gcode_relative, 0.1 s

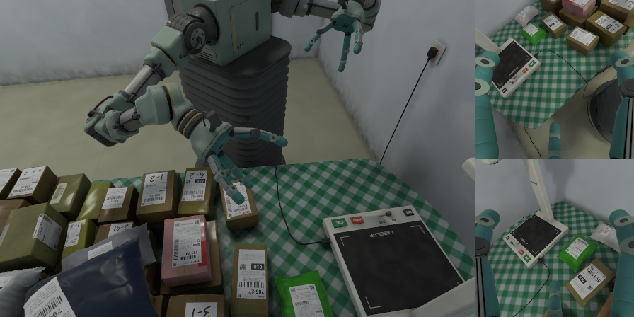R 513 -456 396, 90 13 -41, -16 -78 -61, 142, tips 0 -82 147, 71 41 147, -71 41 147. L 425 21 427, 18 -75 -64, -90 -39 21, 142, tips 0 82 147, 71 -41 147, -71 -41 147. Camera 725 -704 798, -49 47 -73, 74 67 -7

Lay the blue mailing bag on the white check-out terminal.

T1 G91 G1 X-11.3 Y-19.1 Z-13.3 A0.2 B-0.5 C-2.7 S142.1
